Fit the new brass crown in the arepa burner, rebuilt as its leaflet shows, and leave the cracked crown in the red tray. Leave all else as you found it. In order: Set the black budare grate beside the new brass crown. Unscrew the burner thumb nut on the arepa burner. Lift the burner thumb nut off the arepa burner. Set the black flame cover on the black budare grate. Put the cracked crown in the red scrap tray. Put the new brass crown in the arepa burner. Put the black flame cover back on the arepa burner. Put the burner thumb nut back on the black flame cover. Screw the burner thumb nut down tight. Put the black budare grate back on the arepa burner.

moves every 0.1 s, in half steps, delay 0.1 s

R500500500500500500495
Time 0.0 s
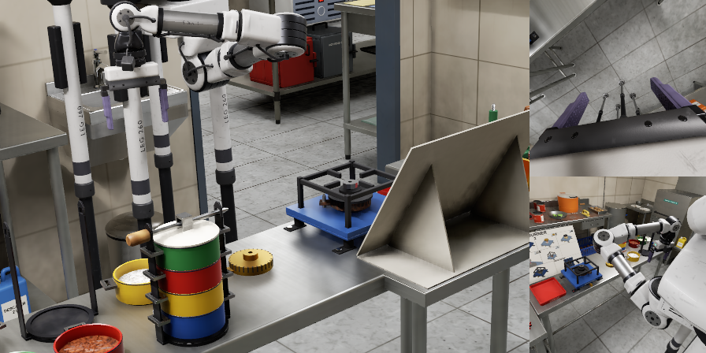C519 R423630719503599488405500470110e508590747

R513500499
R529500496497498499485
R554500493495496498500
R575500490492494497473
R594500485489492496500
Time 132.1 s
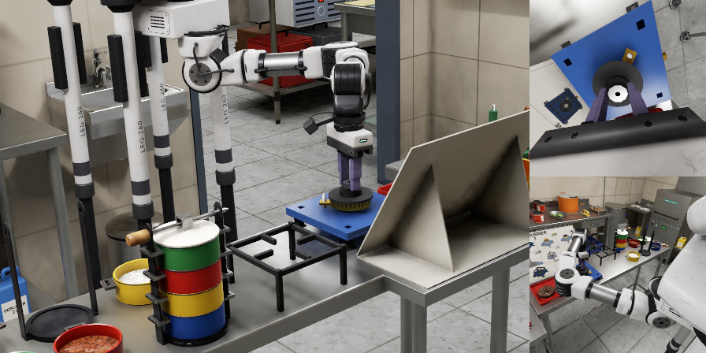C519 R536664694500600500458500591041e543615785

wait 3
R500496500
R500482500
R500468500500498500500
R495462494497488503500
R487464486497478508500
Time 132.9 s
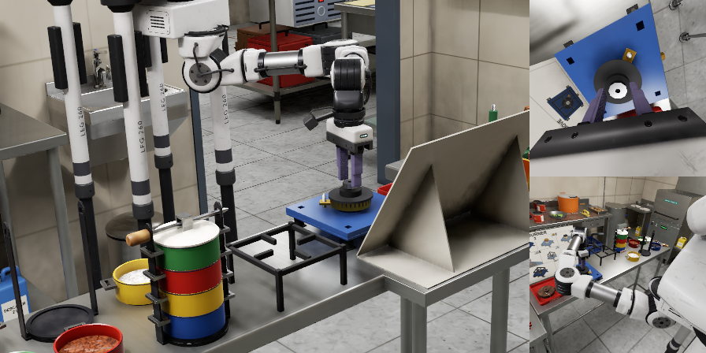C519 R536661694500600500457500590042e542613785

R477470473495468509500
R467478462493464510497
R464486455492462510500
R463494453492462510500
R463498453491460509500
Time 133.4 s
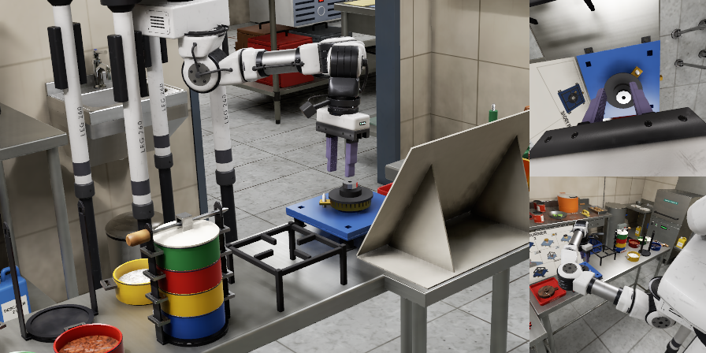C519 R529654687493600494434500575039e540611780

R462500451491460509500
R462498451490462507500
R462498451488462508500
R465500452487462506497
R465500452487460506500
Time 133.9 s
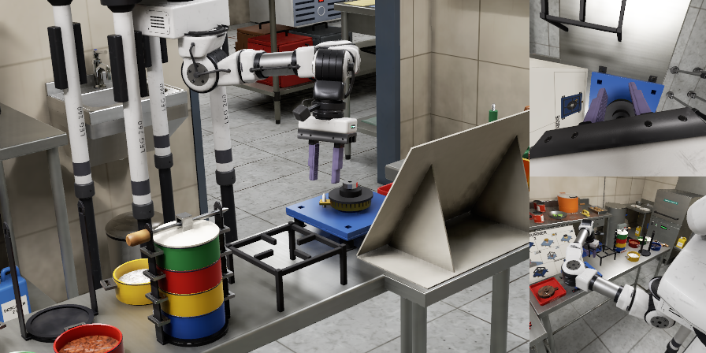C519 R520654675490598482412500548039e538612774

R464500451488462503500
R464498451488462503500
R465500452487462501500e485506472
R467500453487460501500e485500476
R467500453487460501500e482494475
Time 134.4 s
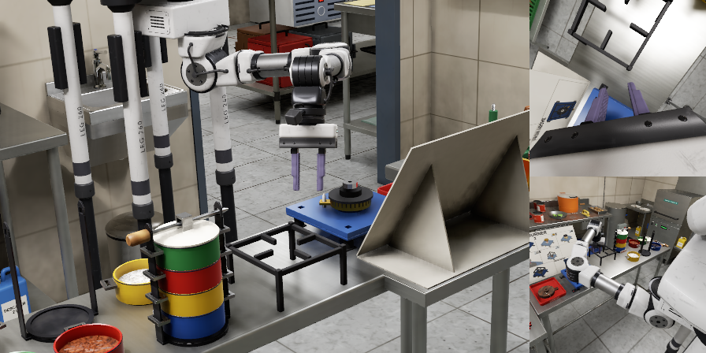C519 R511653662495595469401500516036e534612768

R467498453487462500500e479494470
R467498453487462500500e475494465
R467498452486462498500
R469498453488460497500
R467498453488460497500
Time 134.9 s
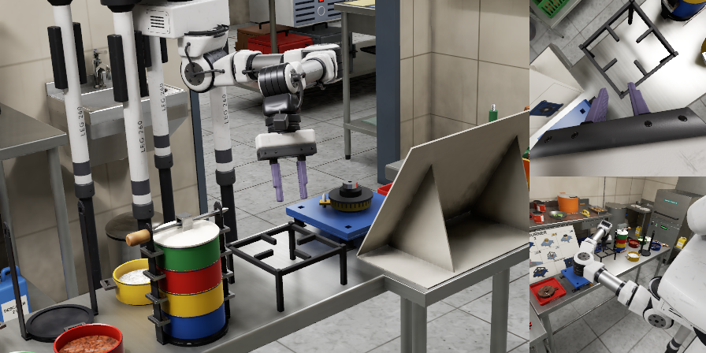C519 R502653650508591459402500481036e528611760

R468502455489462496500
R471506456489462494500
R477512464489466494500
R481518473490470493500
R491520484494478496500
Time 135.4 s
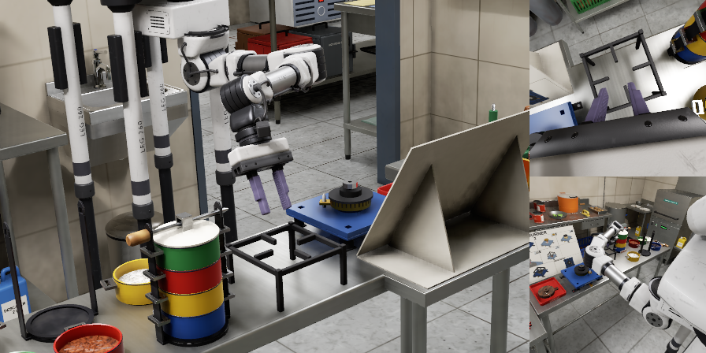C519 R494654639526586455413500450036e517609748

R495518494497486497500
hold
R500502500
hold
hold
hold
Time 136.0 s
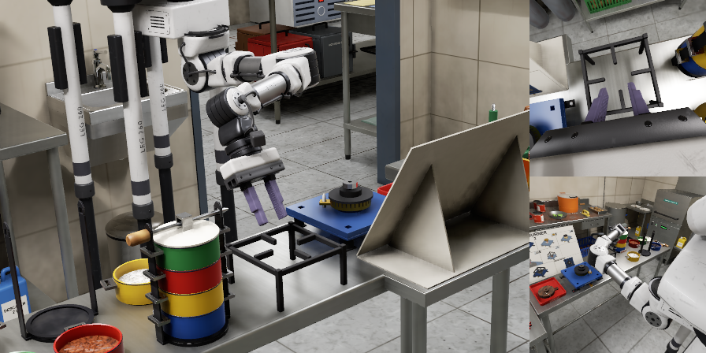C519 R493658637533584456420500440036e514610745

R498514501
R498528501
R498540501
R499542503
R499538503500502500500
R498528501
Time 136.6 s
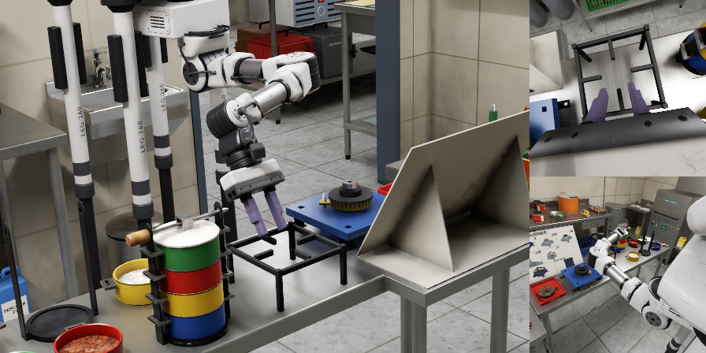C519 R493665637533584456420500440036e514613745

R500522500
R500520500
hold
R500504500
hold
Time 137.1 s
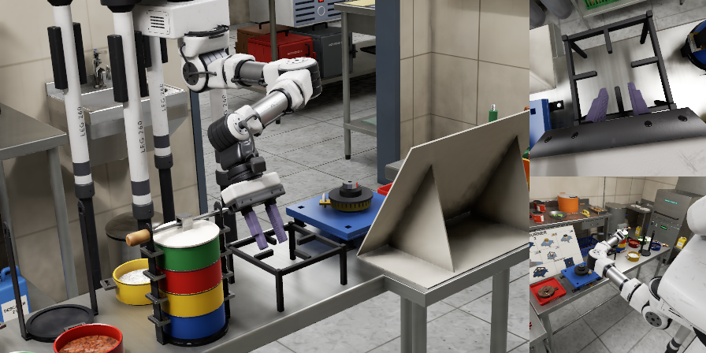C519 R493670637532584456419500441036e515616745

R500500500500500500464
hold
hold
hold
hold
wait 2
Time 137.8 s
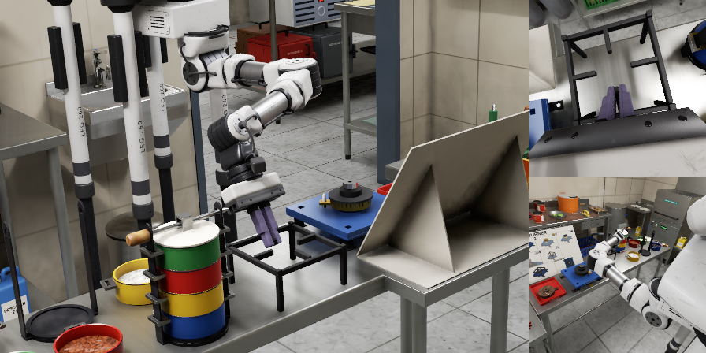C519 R493670637532584456419500441008e515616745

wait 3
R500482500
R500464500
R500442500
R499428503497500497500
R504420509
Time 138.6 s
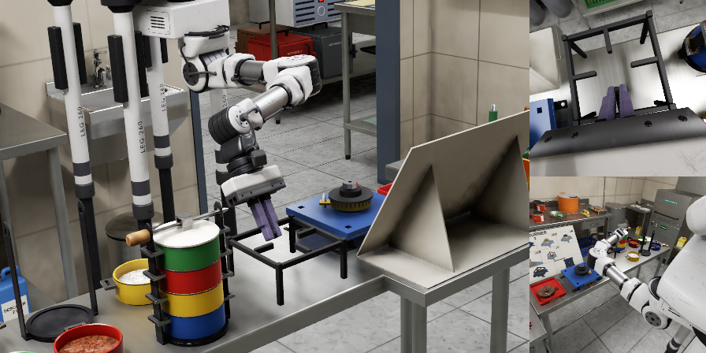C519 R493667637532585457419500441008e514613745

R509422520
R519430535
R526436547
R537448560
R542458573
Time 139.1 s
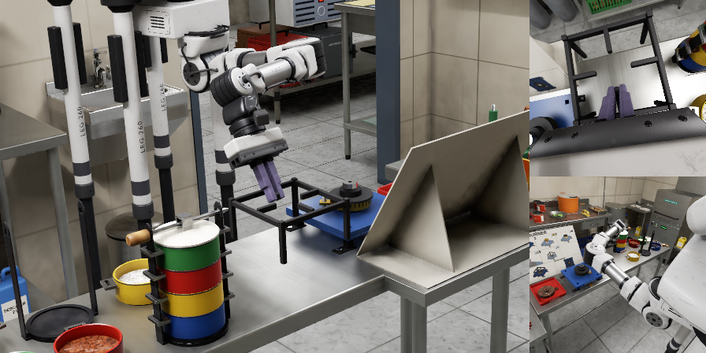C519 R496648644532584456419500441008e519604751

R550470585
R554478592
R557486595
R557492595
R558496597497498497500
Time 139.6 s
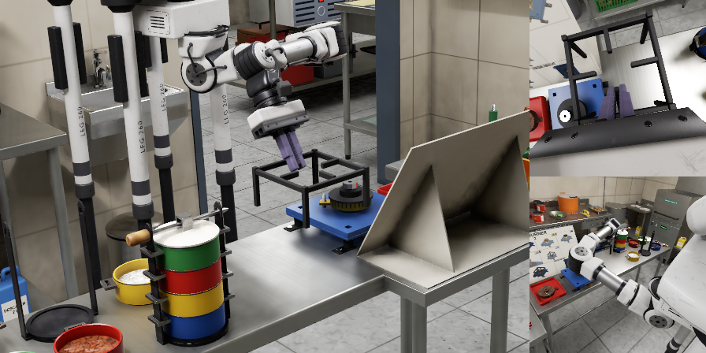C519 R509641665532584456419500441008e533600771

R556498597e544512601
R556500597e537512604
R554506594
R551516587
R543528575
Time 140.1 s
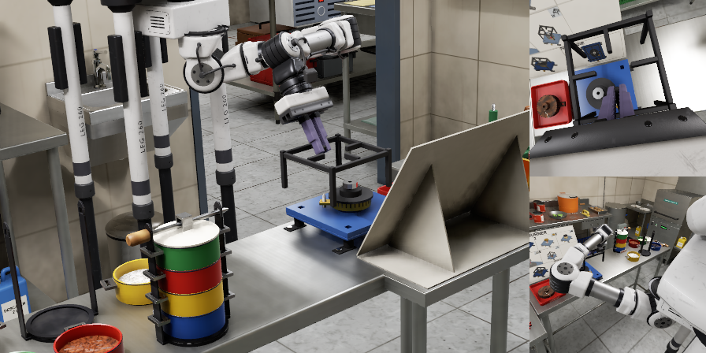C519 R523642689533583455420500441008e544601797

R531544554
R520552533
R508546516
R503532507
R499514503
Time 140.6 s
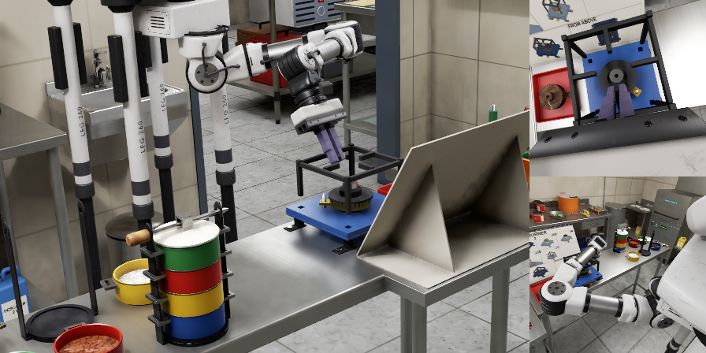C519 R531653701533583455420500441008e547608811

hold
hold
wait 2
R500496500497500497500
R499498498497502497500
R498502501
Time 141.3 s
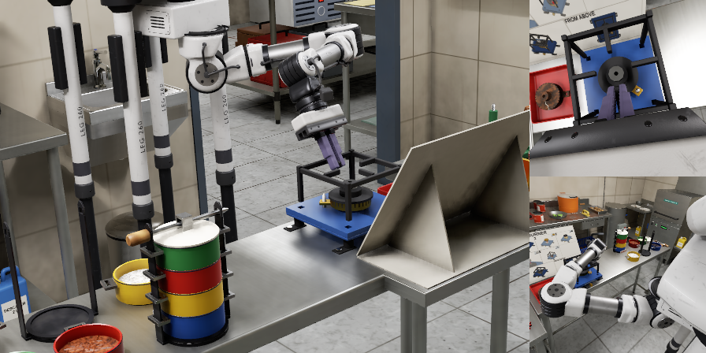C519 R531655701533583455420500441008e547609812

R500504500
R500506500
R500506500497500499500
R498506501
R499506503
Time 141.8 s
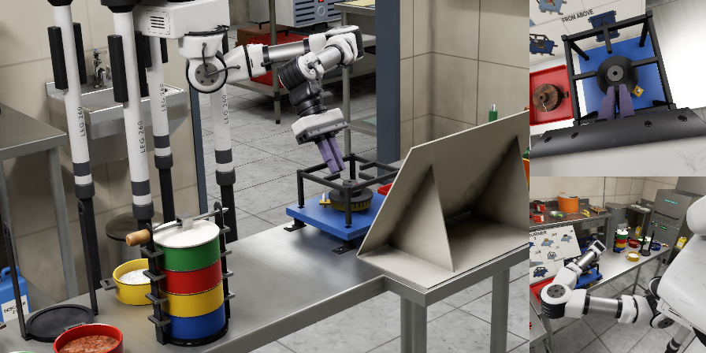C519 R531658701533583455419500441008e547611812

R498504501
R500504500
R500506500
R501506502
R498506501
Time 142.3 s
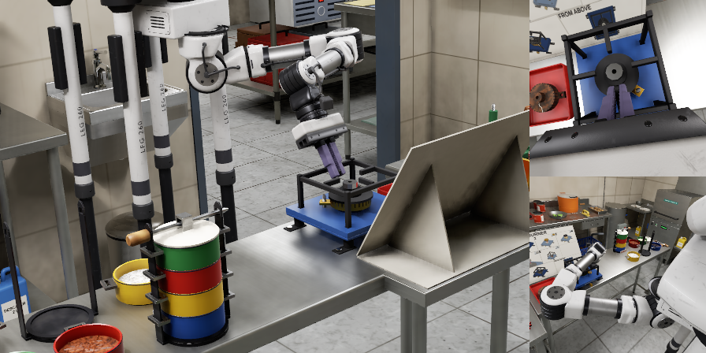C519 R531660701533583455419500441008e547612812

R498506501
R498504501
hold
hold
R500502500500500500526
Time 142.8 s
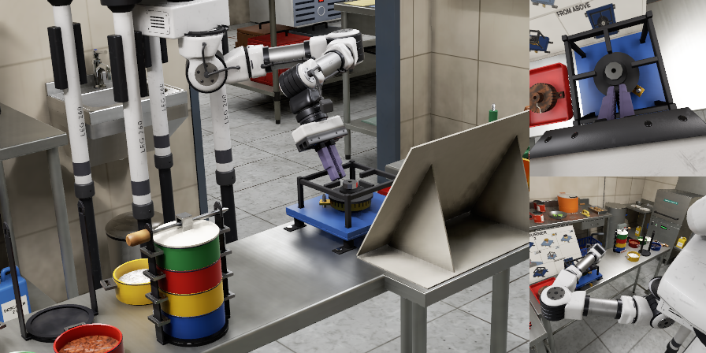C519 R531662701533583454419500441008e547613812

R500498500
R500498500500500500500
hold
hold
hold
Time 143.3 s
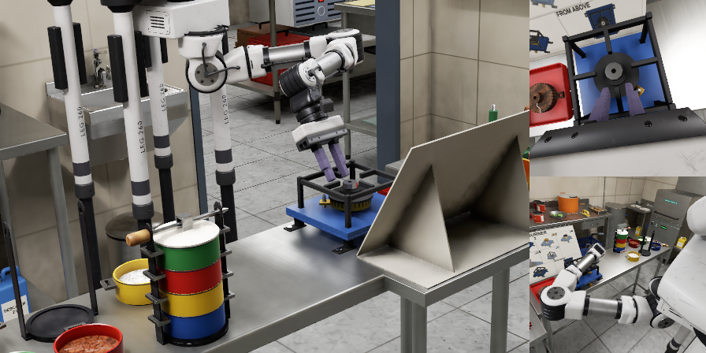C519 R531661701533583454419499441034e547613812

R501500502
hold
hold
hold
R499484498
R500466500500500500512
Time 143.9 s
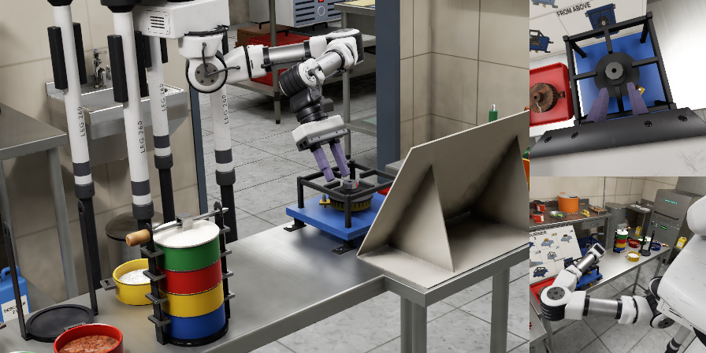C519 R531661701533583454419500441034e547613812

R498446501
R497438503500500500529
R495430504
R493426508500500500519
R487434515
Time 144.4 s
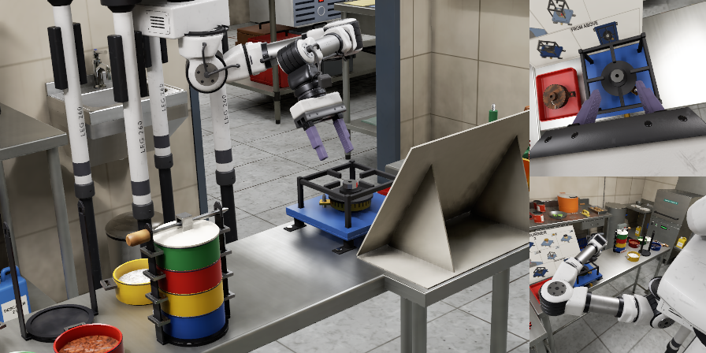C519 R530646702533583454419500441070e546606812

R485446520500500500504
R481462526
R478474532
R468488541
R465496547
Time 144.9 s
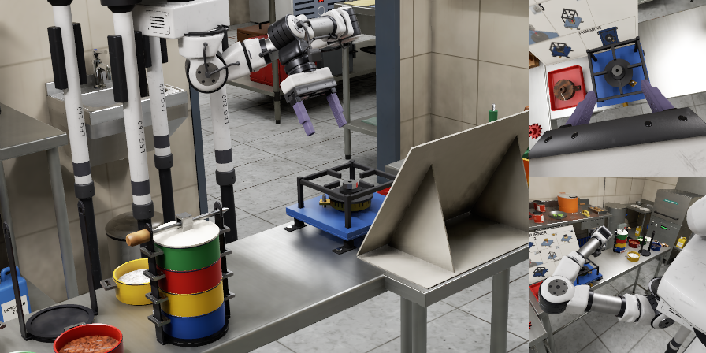C519 R525635709533583454419499441080e545600816

R469502543
R478502530
R490502516
hold
hold
